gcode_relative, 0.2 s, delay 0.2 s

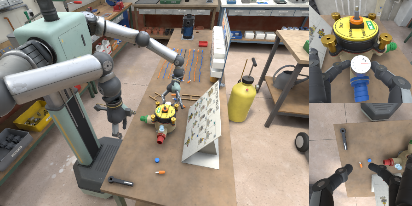R 452 -300 289, 1 0 -100, -1 100 0, 32, tips 0 -26 145, 23 98 133, 0 24 147, -23 103 129. L 585 105 115, -16 -86 -49, -98 19 0, 39, tips 0 29 145, 23 -89 140, 0 -27 146, -23 -89 139. Base. Camera 723 -735 857, -20 73 -65, 97 23 -5

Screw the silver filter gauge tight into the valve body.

T1 G91 G1 X0.0 Y0.0 Z0.0 A0.0 B0.0 C0.0 S32.2
T2 G91 G1 X0.0 Y0.0 Z0.0 A0.0 B0.0 C0.0 S43.5
T2 M100 (thumb) 0.0 3.0 0.2
T2 M100 (middle) 0.0 -3.0 0.1
